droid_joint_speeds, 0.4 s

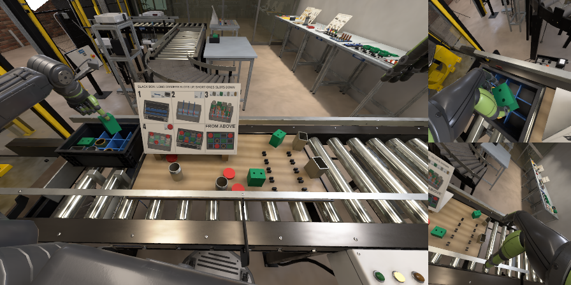R joints 139 64 -91 107 -82 98 -136, 404 -293 436, 0 0 -100, 100 0 0, 96, tips 15 -12 123, 21 106 124, 4 106 125, -13 107 122, -28 104 102. L joints 103 77 -95 83 71 -79 71, 498 548 201, 7 -26 -96, -49 -85 19, 34, tips 15 -13 124, 15 -80 125, 6 -45 63, -10 -42 56, -22 -41 51. Torso joints 462. Base. Head 10 47. Camera 101 15 558, 67 12 -73, 17 -98 0

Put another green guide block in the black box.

[0.00, 0.00, 0.00, 0.00, 0.00, 0.00, 0.00, 0.00, 0.000, 0.000, 0.000, 0.000, 0.000, 0.000, 0.000, 0.000, 0.000, 0.000, 0.000, 0.000, 0.000, 0.000, 0.000, -0.09, -0.20, -0.03, -0.33, -0.36, -0.10, 0.55, 0.80, 0.000, 0.000, 0.000, 0.000, 0.000, 0.000, 0.000, 0.000, 0.000, 0.000, 0.000, 0.000, 0.000, 0.000, 0.000, 0.000, 0.000, 0.000, 0.000, 0.00, 0.00]
